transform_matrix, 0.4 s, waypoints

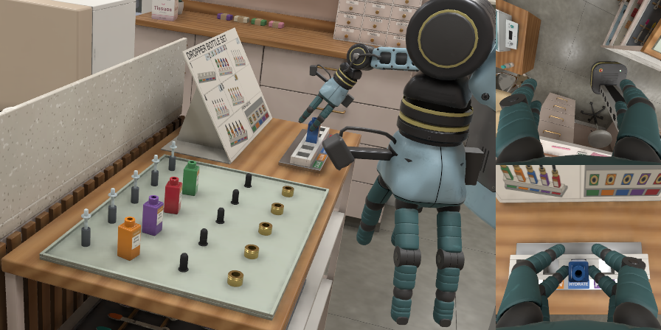R 241 -704 950, 47 -17 -87, -34 -94 0, 36, tips 19 -26 131, 19 26 131, -19 21 131, -19 -21 131. L 357 403 1163, 0 0 -100, 0 -100 0, 112, tips 19 66 131, 19 -66 131, -19 -66 131, -19 66 131. Base. Camera 564 903 1459, -10 -92 -38, -99 6 10
right matrix: 0.813 -0.340 0.472 0.241 -0.296 -0.940 -0.167 -0.704 0.501 -0.004 -0.866 0.950; gripper: 0.036; thumb: 0.019 -0.026 0.131; index: 0.019 0.026 0.131; middle: -0.019 0.021 0.131; ring: -0.019 -0.021 0.131
left matrix: 1.000 0.001 -0.002 0.357 0.001 -1.000 0.001 0.403 -0.002 -0.001 -1.000 1.163; gripper: 0.112; thumb: 0.019 0.066 0.131; index: 0.019 -0.066 0.131; middle: -0.019 -0.066 0.131; ring: -0.019 0.066 0.131
base: 0.000 0.000 0.000

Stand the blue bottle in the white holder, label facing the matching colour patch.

right matrix: 0.816 -0.336 0.470 0.241 -0.289 -0.942 -0.171 -0.704 0.500 0.004 -0.866 0.938; gripper: 0.035; thumb: 0.019 -0.027 0.131; middle: -0.019 0.009 0.128; ring: -0.019 -0.009 0.128
left matrix: 1.000 0.000 -0.001 0.357 0.000 -1.000 0.001 0.403 -0.001 -0.001 -1.000 1.162
